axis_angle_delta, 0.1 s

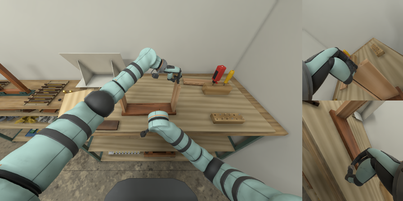R 425 -30 75, 6 -22 -97, 97 25 0, 4, tips 15 26 90, 15 48 92, 5 38 53. L 577 -141 243, -3 -35 -93, -17 92 -34, 0, tips 18 -37 68, 14 -43 105, 5 -36 62. Base. Head 0 42. Camera 113 2 584, 69 0 -72, 0 -100 0

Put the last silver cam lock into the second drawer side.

right position: -3.0 -1.7 2.1; rotation: 0.97 0.19 -0.18 8.1; gripper: 0.0; thumb: 0.1 0.5 -0.2; index: 0.1 -0.5 -0.3; middle: 0.0 0.0 0.0
left position: 0.1 -0.1 -0.9; rotation: 0.99 0.10 -0.01 0.8; thumb: 0.0 0.0 0.0; index: -0.1 -0.3 0.0; middle: 0.0 0.0 0.0
base: 0.0 0.0 0.0
